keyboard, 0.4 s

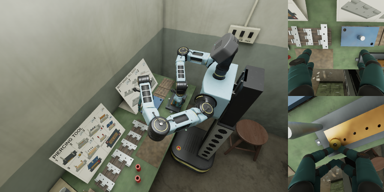R 211 935 697, 1 100 -1, 79 0 61, 6, tips 17 -11 128, 19 11 129, -19 5 126, -19 -5 126. L -44 780 605, 0 100 0, 49 0 87, 112, tips 19 66 131, 19 -66 131, -19 -66 131, -19 66 131. Base. Camera 1002, -6 75 66, 100 8 0

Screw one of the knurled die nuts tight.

R> a1 w1 z10 thumb -2 -26 11 index 0 36 21 middle 0 31 18 ring 0 -31 18 L> a1 w1
